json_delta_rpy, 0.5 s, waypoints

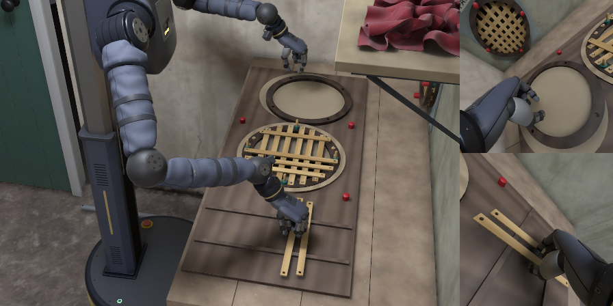R 519 -326 30, -1 -14 -99, 100 -7 0, 10, tips 15 29 124, 15 65 126, 6 43 74, -10 40 66, -21 39 60. L 468 363 124, 0 0 -100, -100 6 0, 12, tips 15 -28 124, 15 -66 126, 6 -44 74, -10 -40 66, -21 -39 60. Base. Camera 541 -1525 1285, -12 76 -63, 99 15 -1

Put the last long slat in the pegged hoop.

{"right": {"position": {"x": 1.2, "y": -0.8, "z": -1.1}, "thumb": {"thumb_x": -0.1, "thumb_y": 0.1, "thumb_z": 0.0}, "index": {"index_x": -0.3, "index_y": 1.1, "index_z": 0.1}, "middle": {"middle_x": 0.4, "middle_y": -0.8, "middle_z": -0.6}, "ring": {"ring_x": -0.1, "ring_y": 0.2, "ring_z": 0.0}, "little": {"little_x": 0.2, "little_y": -0.1, "little_z": 0.0}}, "left": {"position": {"x": 0.2, "y": -0.1, "z": 0.1}, "thumb": {"thumb_x": -0.2, "thumb_y": 0.1, "thumb_z": 0.0}, "index": {"index_x": -0.4, "index_y": -0.2, "index_z": -0.1}, "middle": {"middle_x": -0.1, "middle_y": -0.2, "middle_z": -0.4}, "ring": {"ring_x": 0.0, "ring_y": 0.0, "ring_z": -0.6}, "little": {"little_x": 0.7, "little_y": -0.1, "little_z": -0.5}}, "base": {"forward": -0.1, "left": 0.0, "turn_left": 0.0}}
